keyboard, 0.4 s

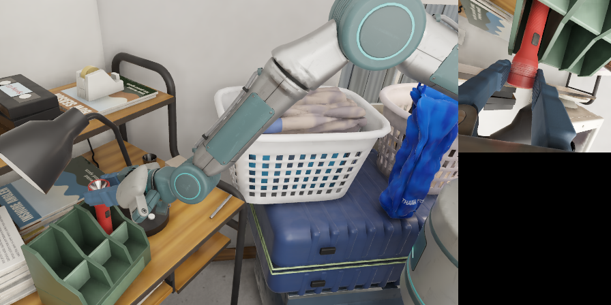R -259 482 570, -89 41 22, -25 0 -97, 43. Camera 685, 3 53 85, 100 -6 0

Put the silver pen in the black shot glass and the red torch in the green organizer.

> a1 r2 z20
